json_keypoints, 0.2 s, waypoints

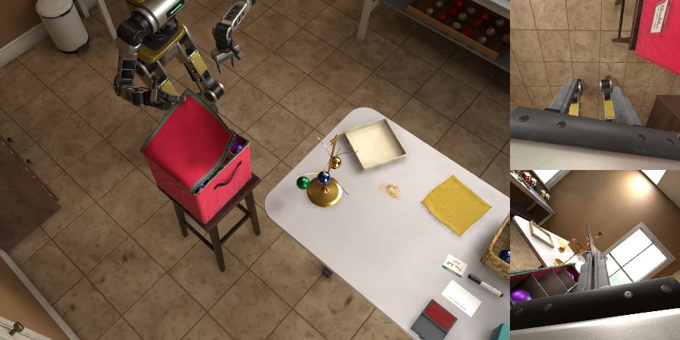R 421 -331 1058, 90 37 23, -4 -45 89, 2. L 434 -65 1006, 0 0 -100, -34 -94 0, 56. Base. Camera 1385 -1103 2569, -31 38 -87, 81 58 -3
{"right": {"points": [313.3, -375.3, 1030.1, 421.9, -326.3, 1048.3, 420.9, -336.2, 1067.6]}, "left": {"points": [434.4, -64.9, 1126.1, 421.2, -101.4, 1006.3, 447.0, -29.3, 1005.9]}, "base": [0.0, 0.0, 0.000]}

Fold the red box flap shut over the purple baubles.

{"right": {"points": [315.0, -356.3, 981.5, 423.9, -304.9, 980.4, 423.7, -308.0, 1000.1]}, "left": {"points": [433.7, -65.2, 1126.0, 421.6, -101.5, 1006.0, 446.7, -29.2, 1006.0]}, "base": [0.1, -0.1, 0.000]}
